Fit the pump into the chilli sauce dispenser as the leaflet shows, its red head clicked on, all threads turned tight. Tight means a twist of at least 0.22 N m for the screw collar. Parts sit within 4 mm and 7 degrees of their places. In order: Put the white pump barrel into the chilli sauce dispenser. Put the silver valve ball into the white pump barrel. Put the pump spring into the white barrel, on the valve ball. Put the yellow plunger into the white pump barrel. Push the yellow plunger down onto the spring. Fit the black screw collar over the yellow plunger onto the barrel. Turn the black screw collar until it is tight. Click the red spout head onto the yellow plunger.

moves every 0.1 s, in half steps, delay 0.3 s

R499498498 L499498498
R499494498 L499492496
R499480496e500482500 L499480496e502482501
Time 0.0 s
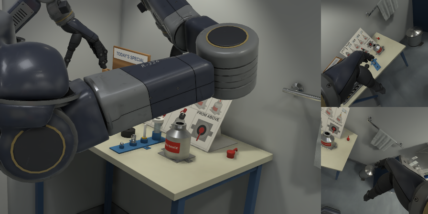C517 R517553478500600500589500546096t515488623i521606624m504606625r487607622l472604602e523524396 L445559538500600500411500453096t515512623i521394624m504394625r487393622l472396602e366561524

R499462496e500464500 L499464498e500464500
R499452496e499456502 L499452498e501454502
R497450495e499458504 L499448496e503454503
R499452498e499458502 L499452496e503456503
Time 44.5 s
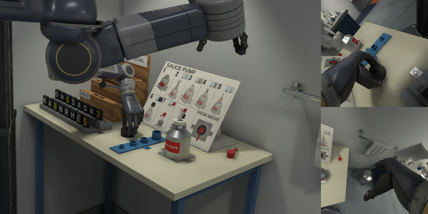C517 R542538530500600500598500522096t515488623i521606624m504606625r487607622l472604602e527509450 L475640628500600501453500588053t515490625i524422626m506422626r490460566l478461559e411575603

L508452492500478500500l501500498
L518434480502460501500r500500497l500500498
L529426468500444500500e457504476
L536430464500438500500r500500497l500500498e461506475
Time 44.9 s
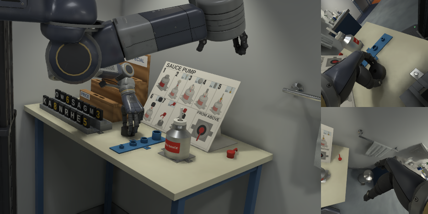C517 R542538530500600500598500522096t515488623i521606624m504606625r487607622l472604602e526509450 L476638627500600500451500587050t515488624i524423625m506422625r490460562l479460556e410575603

L538440465500438500500r500499497l500499498e473518470
L541446463498438499500e502554453
L538450465498436499500e523574444
L538454466500436500500r499499499l500499499e535570447
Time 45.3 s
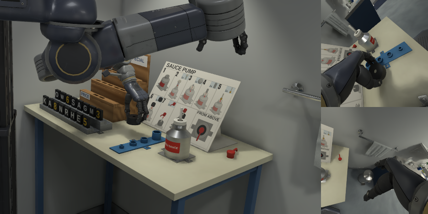C517 R542537530500600500598500522096t515488623i521606624m504606625r487607622l472604602e527509449 L482623622500600501422499562050t515488624i524423625m506423625r491460559l479460554e401576598

L538456465500438500500e548562451
L539458463500438500500e560556454
L538458465500436500500t502477496r500499499l500499499e571550459
L538460465500436500500e566532476
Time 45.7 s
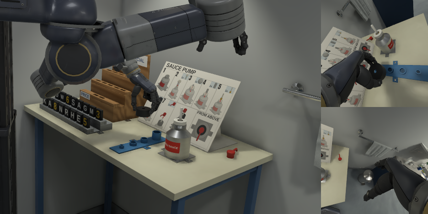C517 R542538530500600500598500522096t515488623i521606624m504606625r487607622l472604602e526509450 L491612615500600500402500519050t515488624i524423625m506423625r490459557l479459552e405589587

L539462463500436500500e552510505
L541462463500436500500e548488537
L543462462500438500500e562474555
L546462458500438500500e587466556
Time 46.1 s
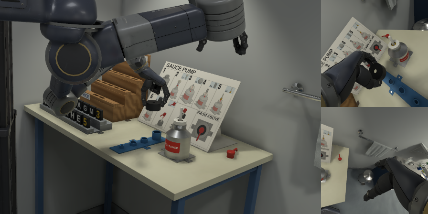C517 R542538530500600500598500522096t515488623i521606624m504606625r487607622l472604602e526509450 L501602606500600500406500465050t515488624i524423625m506423625r490458556l478458551e421600579

L548464457500440500500e604464546
L541474463500454500500e590468528
L528484470500470500500e561466528
L525486476501478498500e539438558
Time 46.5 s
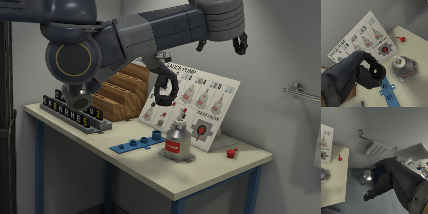C517 R542537530500600500598500522096t515488623i521606624m504606625r487607622l472604602e526509450 L510595599500600500429500430050t515488624i524423625m506423625r490458556l478458551e433595588

L523486477501480498500e530390591
L518488480500478500500e533378581
L517498482498476501500e540408544
L523512477498476499500e545440516
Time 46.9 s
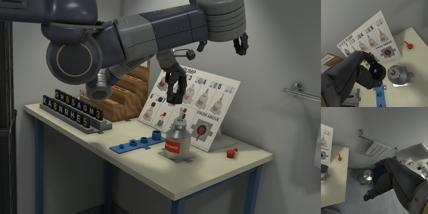C517 R542538530500600500598500522096t515488623i521606624m504606625r487607622l472604602e526509450 L519590592500600500452501412050t515488624i524423625m506423625r490458556l478458551e449578603

L520524480500482500500e533460507
L507530489500492500500e511474507
L499528496e495482511
L496518499e496488507
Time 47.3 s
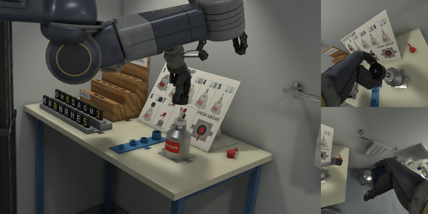C517 R542538530500600500598500522096t515488623i521606624m504606625r487607622l472604602e526509450 L523591589500600500467500406050t515488624i524423625m506423625r490458556l478458551e456565609

L496510499e499488504
L499504498e501486504
Le503488503
hold
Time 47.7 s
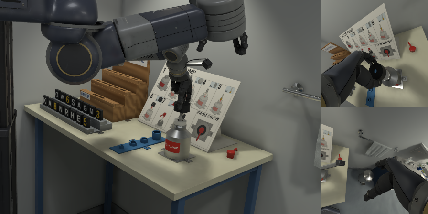C517 R542537530500600500598500522096t515488623i521606624m504606625r487607622l472604602e526509450 L524597588500600500470500405050t515488624i524423625m506423625r490458556l478458551e457559611

L499500498
hold
hold
hold
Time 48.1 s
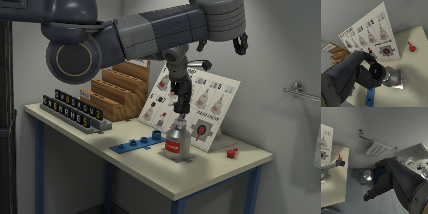C517 R542538530500600500598500522096t515488623i521606624m504606625r487607622l472604602e526509450 L524598588500600500470500405050t515488624i524423625m506423625r490458556l478458551e457558612

L499500496e504492501
L497502495e503486503
L497508497e503486503
L499516498e501492502
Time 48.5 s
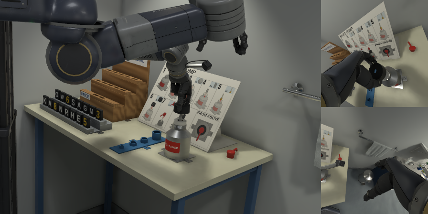C517 R542537530500600500598500522096t515488623i521606624m504606625r487607622l472604602e526509450 L524598588500600500470500405050t515488624i524423625m506423625r490458556l478458551e457558612

L499522498
L497528497
L497532497
L499532498e499510498
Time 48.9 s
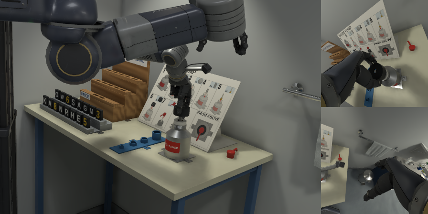C517 R542538530500600500598500522096t515488623i521606624m504606625r487607622l472604602e526509450 L524601588500600500470500405050t515488624i524423625m506423625r490458556l478458551e457555612

L499526498e501506498
L499518498500504500500e498504499
L499508498500524500500e479494509
L499502498500548500500t503477497r500499500e454488517
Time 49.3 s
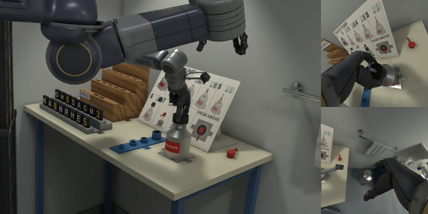C517 R542538530500600500598500522096t515488623i521606624m504606625r487607622l472604602e526509450 L524609587500600500470500405050t515488624i524423625m506423625r490458556l478458551e456559612

L499498496500576500500
L499498496498594499500
L500498494498602499500
L498500493500602500500e426442516
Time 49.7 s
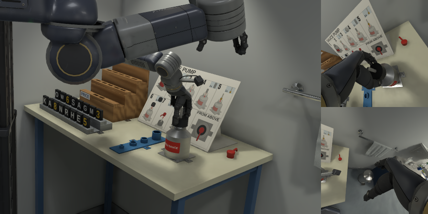C517 R542537530500600500598500522096t515488623i521606624m504606625r487607622l472604602e526509450 L524610587499600500446500416050t515488624i524423625m506423625r490457556l478458551e450557614

L498500493500588500500
L498500493498572499500
L498500493498566499500
L497498495498562499500
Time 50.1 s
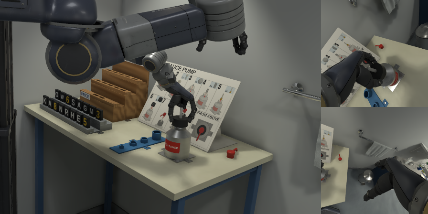C517 R542538530500600500598500522096t515488623i521606624m504606625r487607622l472604602e526509450 L524610587499600501402499483050t516488624i524423625m506423625r490457556l478458551e430544618

L497498497500558500500
L497500495500558500500e508514500
L497500495500562500500t500477496
L497498495500574500500e526550496
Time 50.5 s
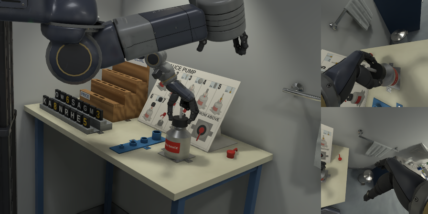C517 R542538530500600500598500522096t515488623i521606624m504606625r487607622l472604602e526509450 L524610587500600501403499524050t516488624i524423625m506423625r490457556l478458551e428536619

L497498497500584500500
L497500497500592500500e568532493
L497498497500600500500
L497498497500604500500e597504484
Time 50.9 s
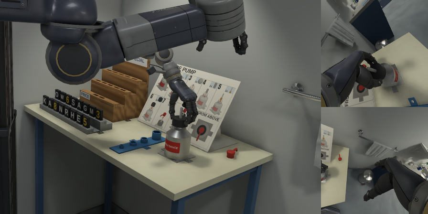C517 R542537530500600500598500522096t515488623i521606624m504606625r487607622l472604602e526509450 L524611587500600500434500575050t516488624i524423625m506422625r490457556l478458551e434546618

L497500497500604500500
L496498499502604501500e601484471
L496498499502604499500
L496500499502604501500e589484459
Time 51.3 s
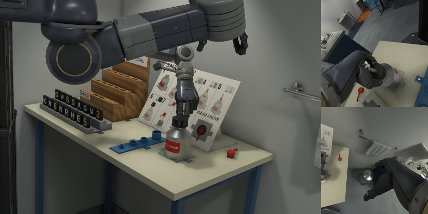C517 R542538530500600500598500522096t515488623i521606624m504606625r487607622l472604602e526509450 L523611587500600500505500600050t516488624i524423625m506423625r490457556l478458551e453548615

L498498499502602501500
L498498499502588501500e561482464
L498498499500568500500
L498498499500540500500
